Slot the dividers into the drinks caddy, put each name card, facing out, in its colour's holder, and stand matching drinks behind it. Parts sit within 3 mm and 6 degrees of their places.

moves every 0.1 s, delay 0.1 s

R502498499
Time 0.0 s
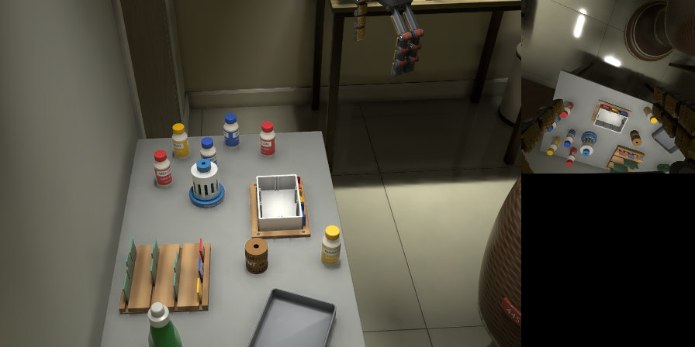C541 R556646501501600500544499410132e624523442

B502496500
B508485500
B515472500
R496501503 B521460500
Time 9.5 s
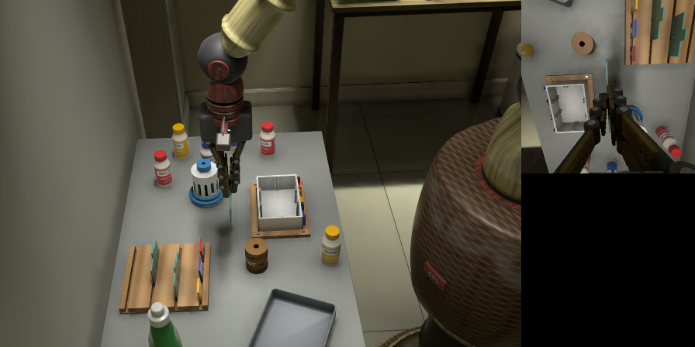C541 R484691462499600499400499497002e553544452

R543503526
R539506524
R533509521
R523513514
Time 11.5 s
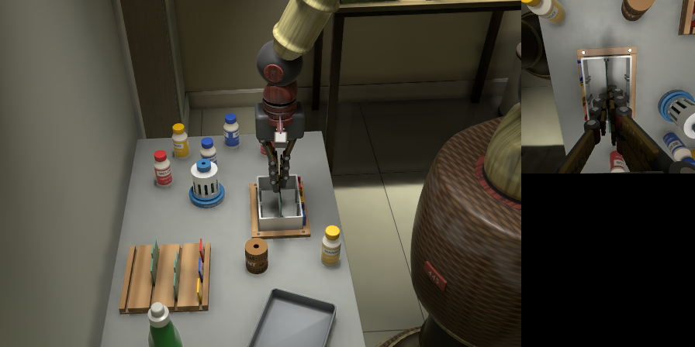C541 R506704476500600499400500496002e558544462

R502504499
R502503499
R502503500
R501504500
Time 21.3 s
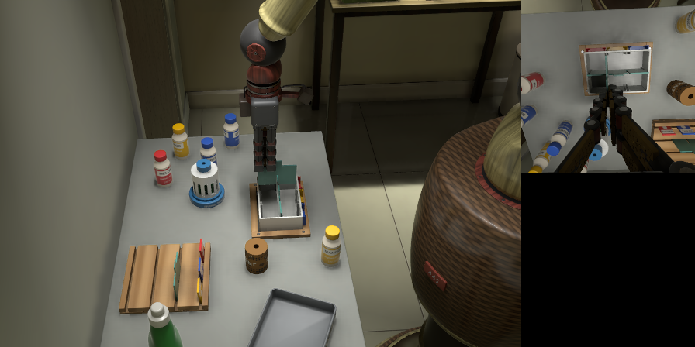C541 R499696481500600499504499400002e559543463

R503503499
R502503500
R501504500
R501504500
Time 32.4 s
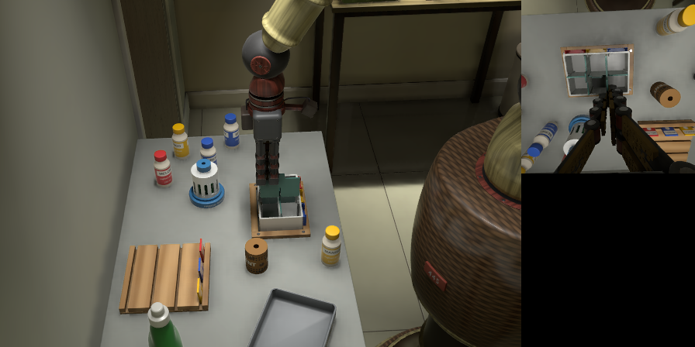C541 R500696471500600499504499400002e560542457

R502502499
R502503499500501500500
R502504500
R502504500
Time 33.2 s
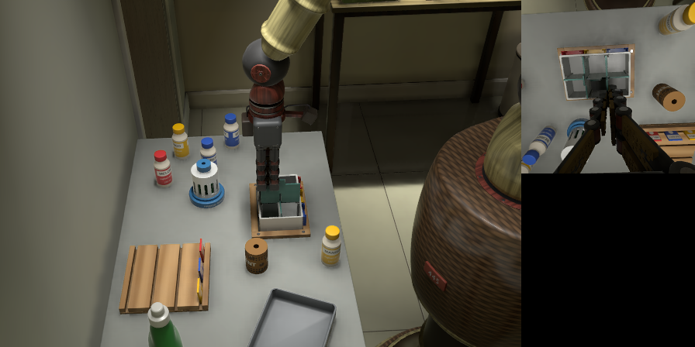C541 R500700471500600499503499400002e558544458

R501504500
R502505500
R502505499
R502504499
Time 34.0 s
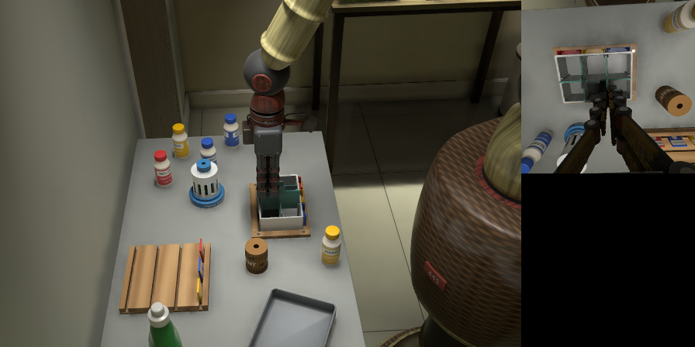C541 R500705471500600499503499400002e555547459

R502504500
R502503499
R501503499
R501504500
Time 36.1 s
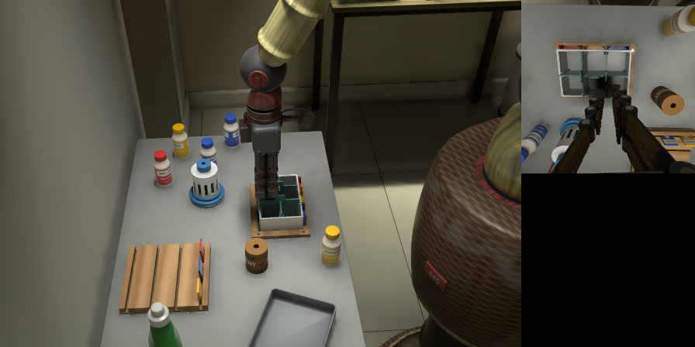C541 R498702469500600499513499401013e556545457

R487498488500481500500
R487498488500482501500
R488498488500482501500
R489499488500482500500
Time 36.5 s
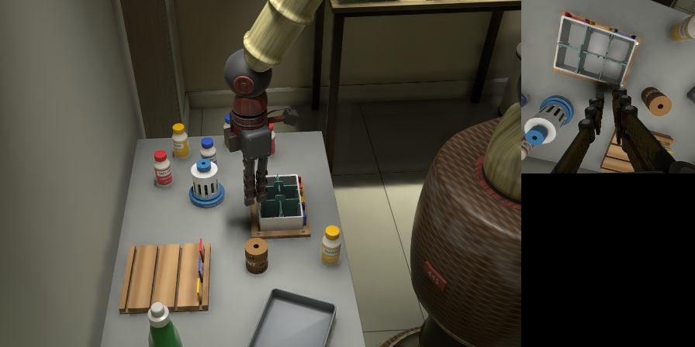C541 R492701464501600500540499408013e553547455

R488499488500481500500
R488499489500481500500
R487499489500482501500
R487499488500482501500
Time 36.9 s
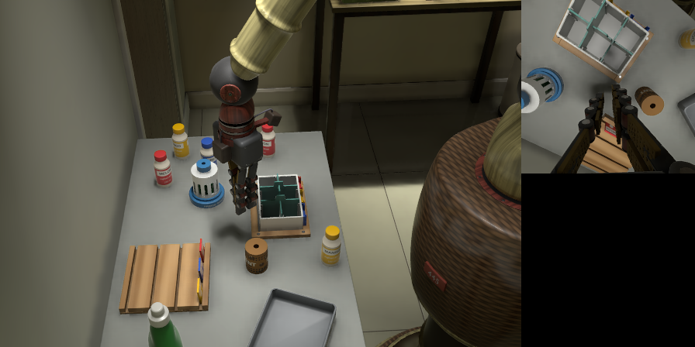C541 R486702459501600500564499424013e549549452

R488500488500481500509
R488499488500481500500
R488500488500482501500
R488500489500482501500
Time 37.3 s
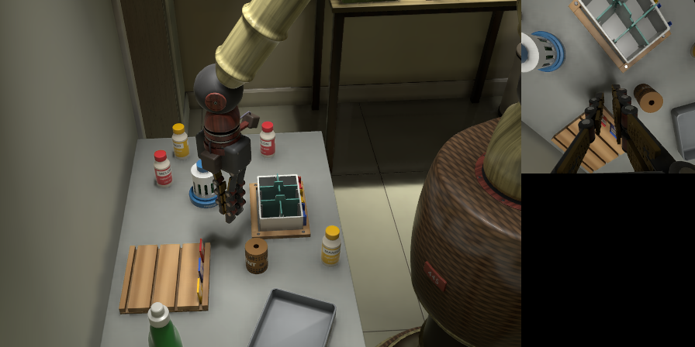C541 R480702454501600500584499445013e546551449

R488500489500482500500
R487500488500482500500
R488502488500481500500
R487502488500481501500
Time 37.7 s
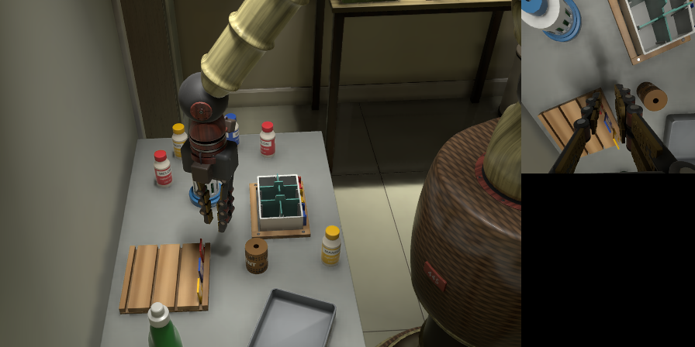C541 R474703449501600500595499470022e542554447

R489503489499482500500
R490503491499485500500
R493505493500489501500
R497503495500494501500
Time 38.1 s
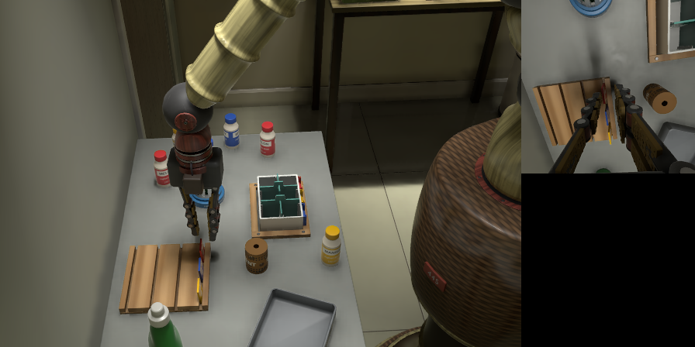C541 R468705445502600500600498496022e538558445

R501500498
hold
hold
R501503500500500499500
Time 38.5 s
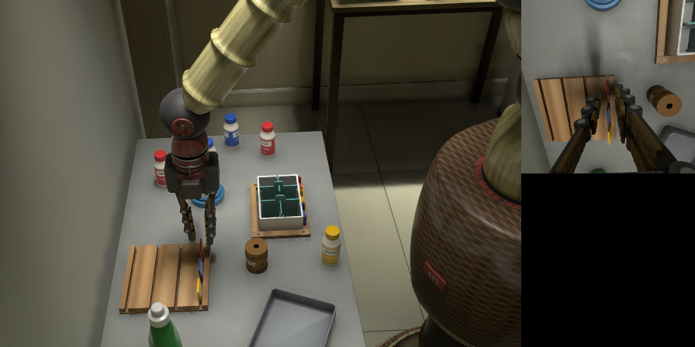C541 R467706444501600500600499502022e538559444

R500509500
R500513499500500499500
R500513499
R502512500
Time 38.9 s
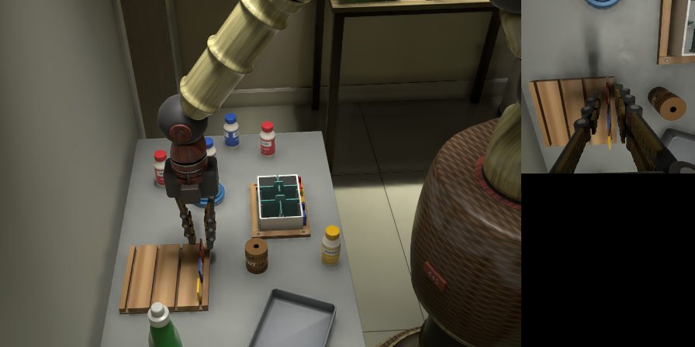C541 R467711443503600500600497502022e534563444

R502508500
R502504500
R501500499500500500497
hold
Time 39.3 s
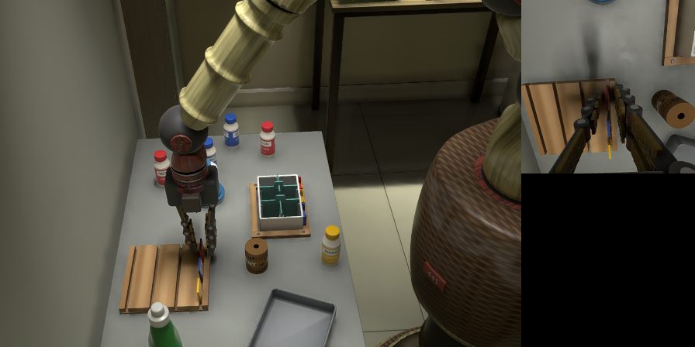C541 R467715444503600500600497502022e533564444

R501498500500500500478
hold
hold
hold
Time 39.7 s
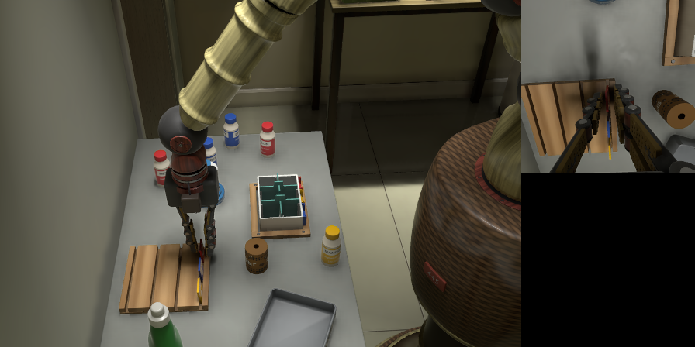C541 R467715444503600500600497502016e533565444

hold
hold
hold
hold
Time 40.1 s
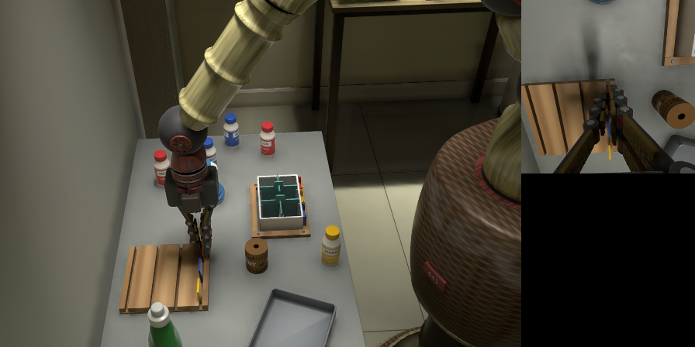C541 R467715444503600500600497502004e533565444

hold
hold
R501490499
R503481500
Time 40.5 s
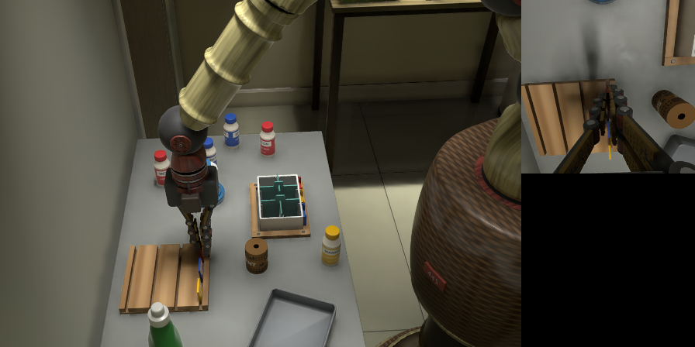C541 R467715444503600500600497502003e534564444

R509474506
R518474514
R527477523
R534482529500499500500
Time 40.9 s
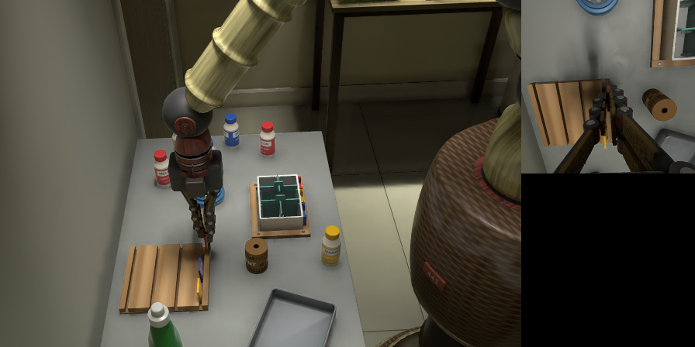C541 R470706446502600500600498502003e539557446

R538485532
R540486534501500500500
R541487534501500500500
R541487534501499500500
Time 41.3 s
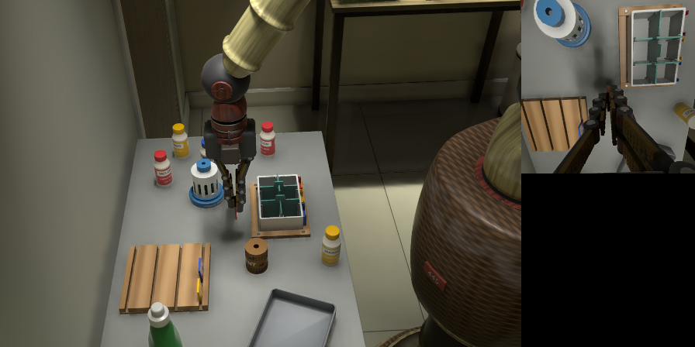C541 R486699460501600499600499502003e551548453

R542487535
R542488535
R540491534501500500500
R537497531
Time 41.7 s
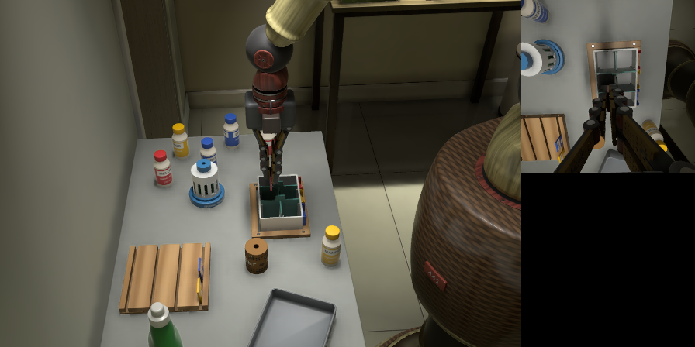C541 R504694475501600499600499503003e564540459

R530509525
R521520518501499499500
R512523510
R505518503
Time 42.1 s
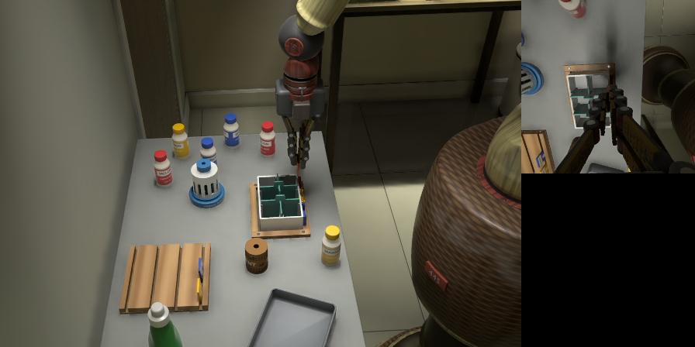C541 R517698487500600499600500504003e568540465

R502509500
hold
R502498500500500501500
hold
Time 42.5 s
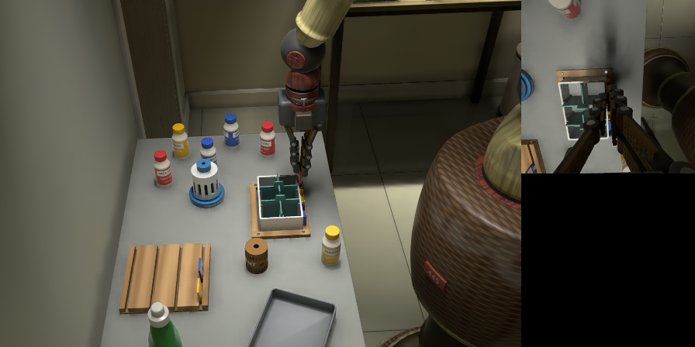C541 R518703488501600500600499504003e565543467

hold
hold
R501500499
R501502499
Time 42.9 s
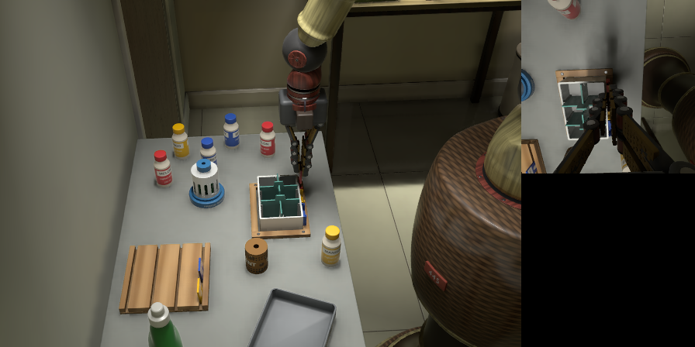C541 R518703488500600500600500504003e565543467

R502504500
R502504500500500499500
R501503500
R501503499
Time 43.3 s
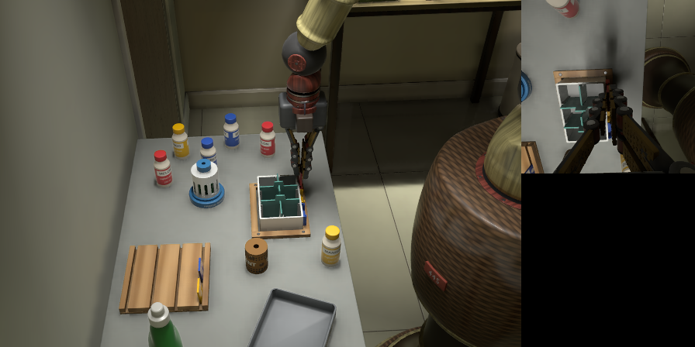C541 R518706488501600500600499504003e563544468

R501504499
R501504499
R501504500
R501503500
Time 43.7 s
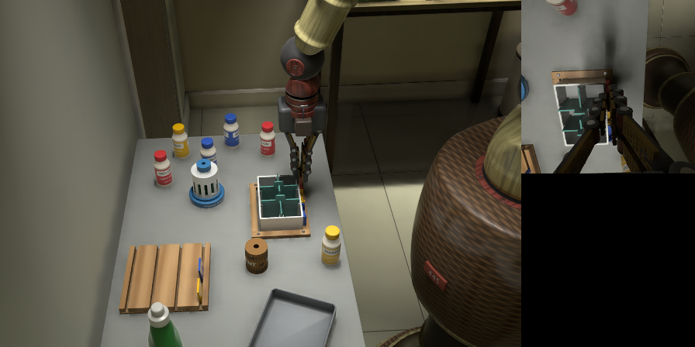C541 R518708487502600500600498504003e562546468

R501503500
R501503500500500501510
R501501499500500501507
R501498500500500500500
